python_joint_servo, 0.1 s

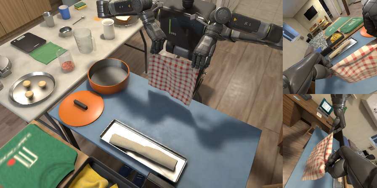R joints 115 27 -69 103 102 -75 5, 434 20 1067, 10 0 -100, 26 96 3, 0, tips 15 36 124, 20 48 125, 6 47 125, -13 47 122, -27 49 110. L joints 144 61 -96 126 88 -86 65, 434 223 1067, 10 0 -100, -100 0 -10, 0, tips 17 -45 125, 24 -53 126, 4 -46 125, -12 -47 121, -28 -49 109. Torso joints 178. Base. Camera 1166 395 1691, -55 -35 -76, -54 84 0
right.servo_j([2.010, 0.476, -1.209, 1.794, 1.775, -1.310, 0.089])
right.gripper.move(0.000)
right.move_thumb(0.015, 0.036, 0.124)
right.move_index(0.020, 0.048, 0.125)
right.move_middle(0.006, 0.047, 0.125)
right.move_ring(-0.013, 0.047, 0.122)
right.move_little(-0.027, 0.049, 0.110)
left.servo_j([2.514, 1.071, -1.682, 2.198, 1.531, -1.495, 1.129])
left.gripper.move(0.000)
left.move_thumb(0.017, -0.045, 0.125)
left.move_index(0.024, -0.053, 0.126)
left.move_middle(0.004, -0.046, 0.125)
left.move_ring(-0.012, -0.047, 0.121)
left.move_little(-0.028, -0.049, 0.109)
torso.move(0.178)
base.move(0.000, 0.000, 0.000)

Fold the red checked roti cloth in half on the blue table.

right.servo_j([2.010, 0.477, -1.209, 1.796, 1.775, -1.310, 0.089])
right.move_thumb(0.018, 0.061, 0.113)
right.move_index(0.019, 0.033, 0.117)
right.move_middle(0.005, 0.040, 0.121)
right.move_little(-0.028, 0.049, 0.109)
left.move_thumb(0.018, -0.071, 0.113)
left.move_index(0.019, -0.033, 0.118)
left.move_middle(0.005, -0.040, 0.122)
left.move_ring(-0.012, -0.048, 0.121)
